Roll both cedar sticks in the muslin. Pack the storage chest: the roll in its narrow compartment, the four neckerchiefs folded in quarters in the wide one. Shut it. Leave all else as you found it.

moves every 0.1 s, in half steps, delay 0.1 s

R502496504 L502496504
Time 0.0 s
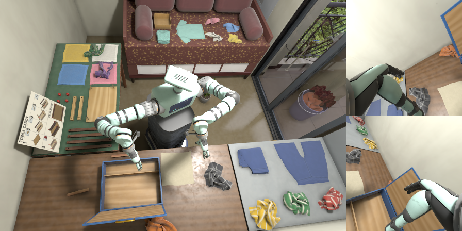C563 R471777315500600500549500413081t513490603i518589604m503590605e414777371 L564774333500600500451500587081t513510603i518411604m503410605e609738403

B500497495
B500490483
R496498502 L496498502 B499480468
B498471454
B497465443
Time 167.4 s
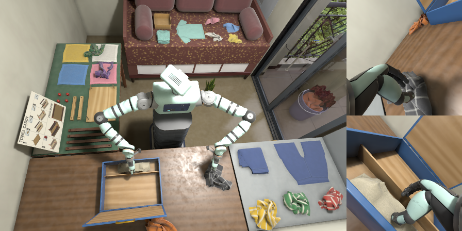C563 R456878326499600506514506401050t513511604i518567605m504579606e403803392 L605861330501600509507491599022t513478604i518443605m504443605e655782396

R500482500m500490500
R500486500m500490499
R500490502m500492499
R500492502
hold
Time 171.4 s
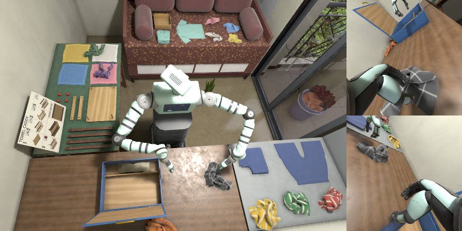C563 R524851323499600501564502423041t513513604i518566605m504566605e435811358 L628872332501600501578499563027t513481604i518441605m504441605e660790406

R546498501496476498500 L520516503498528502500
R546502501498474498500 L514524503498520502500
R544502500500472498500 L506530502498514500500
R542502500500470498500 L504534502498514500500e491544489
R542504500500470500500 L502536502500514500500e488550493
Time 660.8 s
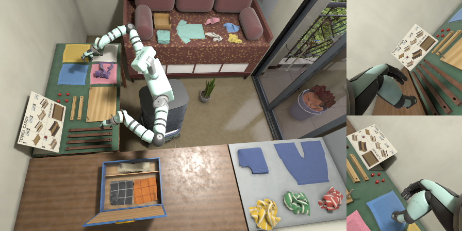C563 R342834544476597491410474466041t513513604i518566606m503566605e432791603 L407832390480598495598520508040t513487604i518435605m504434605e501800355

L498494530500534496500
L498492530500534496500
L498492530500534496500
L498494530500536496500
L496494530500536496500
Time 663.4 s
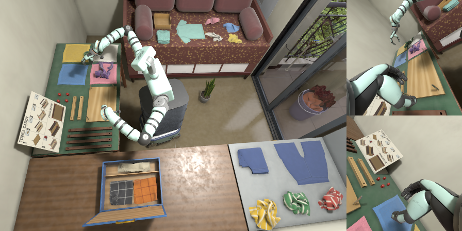C563 R346834530479597491412477458041t513513604i518566606m503566605e423800600 L403829417495600507557509419040t513487604i518435605m504434605e478806359

R522500419502486496500
R522500419502486496500
R524500419502486496500
R524500419502486496500
R522500421502486496500
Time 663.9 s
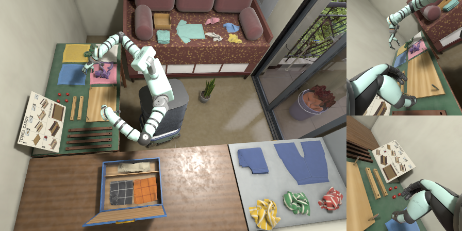C563 R351835510484598491417482447041t513513604i518566606m503566605e410809592 L403829417495600507557509419040t513487604i518435605m504434605e478806359

R522500423502488496500 L502498500
R520498433500488496500
R517498449500490498500
R512498465500494500500
R509498478500496500500
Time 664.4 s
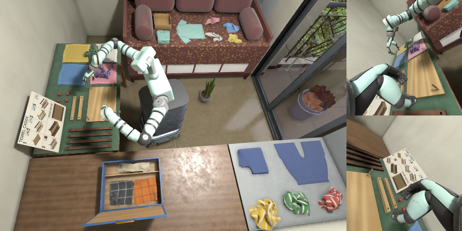C563 R356836491489599491423486438041t513513604i518566606m503566605e399814579 L403829417495600507557509419040t513487604i518435605m504434605e478806359

R507498490
hold
hold
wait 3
R502496502
R502496504
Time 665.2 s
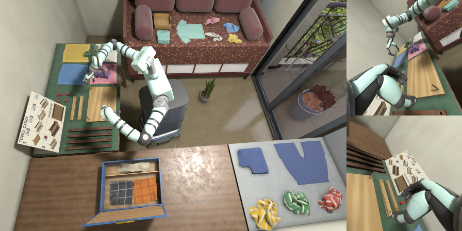C563 R357836488489599491424486436041t513513604i518566606m503566605e397814577 L403829417495600507557509419040t513487604i518435605m504434605e478806359

hold
hold
hold
B500498498
B500491496
B501482493
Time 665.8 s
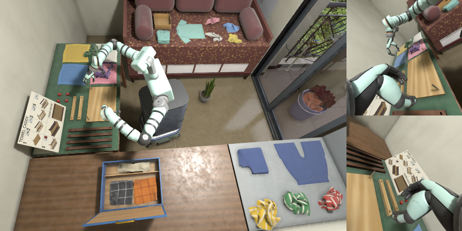C563 R357836489489599491424486437041t513513604i518566606m503566605e398814579 L403829418495600507557509418040t513487604i518435605m504434605e476806360

B503472489
B503463486
B503456483
B504449480
B504443477
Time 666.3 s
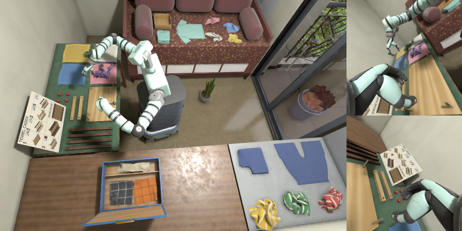C563 R350836511488599492421486440041t513513604i518566606m503566605e395814598 L392829438495600507553509416040t513487604i518435605m504434605e464806376

R502498502 B504438476
L502496504 B504435474
B504433473
B505433473
B505434474
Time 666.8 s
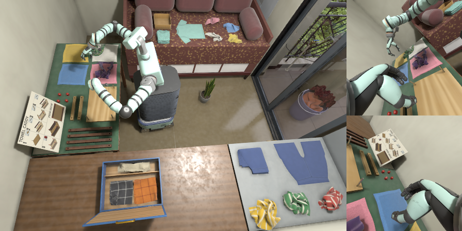C563 R339836557488599493416486448041t513513604i518566606m503566605e392814640 L374829481496600508545509411040t513487604i518435605m504434605e440806412

B504436475
B504440477
R504494498500500500500 B504445479
B503451481
B503459483
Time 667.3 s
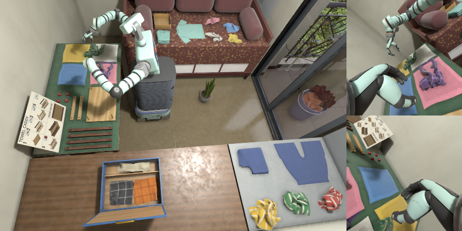C563 R332836605487599494411486456041t513513604i518566606m503566605e392814682 L360829525497600508537508407040t513487604i518435605m504434605e419806450

B503467487
B502476491
B501486494
hold
hold
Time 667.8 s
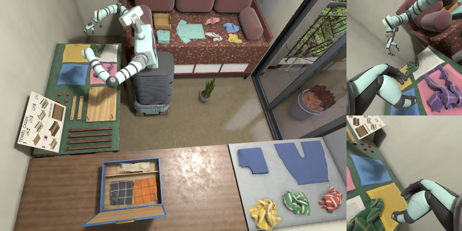C563 R330836628487599494409486460041t513513604i518566606m503566605e394814701 L355829547497600508532508406040t513487604i518435605m504434605e411806469

hold
hold
hold
R500504502500494500500t500497500i500503500m500503500 L500506504t500503500i500496500m500497500
R498510498500486500500t500494500i500506500m500506500 L500516502t500509500i500491500m500491500
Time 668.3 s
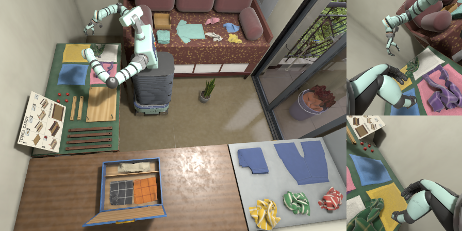C563 R330836627487599494409486460041t513513604i518566606m503566605e394814702 L355829546497600508532509406040t513487604i518435605m504434605e410806470

R494518496502478500500 L498524500t500510500i500489500m500489500
R492524496502472498500 L496532500498500500500m500492500
R492526498502470498500 L496536502t500504500
R490526499502470498500 L496536504
R492526498502470498500 L496536504
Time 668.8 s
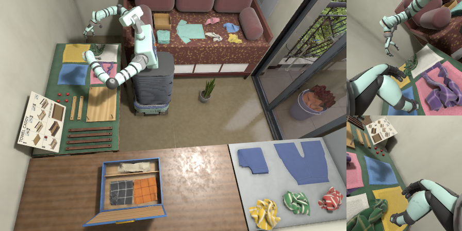C563 R328842626490599493420488441052t513507604i518572606m503572605e394819701 L353837547497600507532508406061t512497604i518423605m504424605e409810470

R492526496502470500500 L496534504498500500500
R492526496502470500500 L496536504
R492528498502470498500 L496536504
R492528496502470498500 L496536502
R490526495502470498500 L496534502
